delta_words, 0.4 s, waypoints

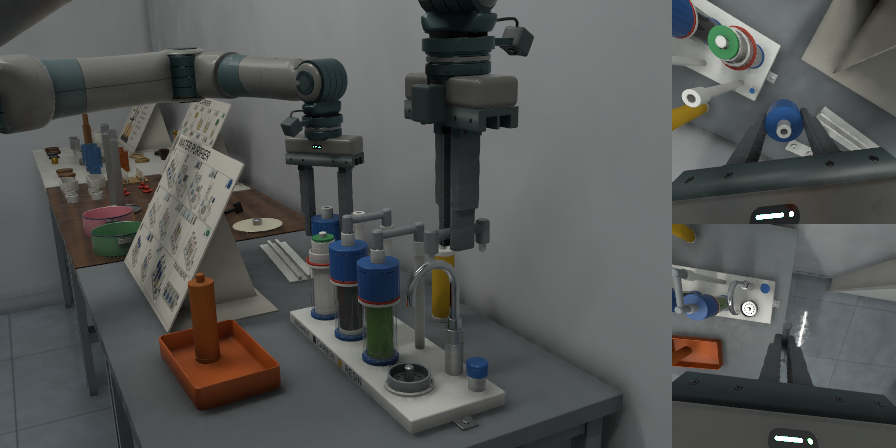R 117 214 697, 0 100 0, 44 0 -90, 10. L -28 341 1176, 0 100 0, -89 0 46, 57. Base. Camera 468, -1 27 96, 100 4 0

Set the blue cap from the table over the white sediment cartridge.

R right 0 close 9 L left 4 up 84 near 84 ccw 17 close 10 B500500500
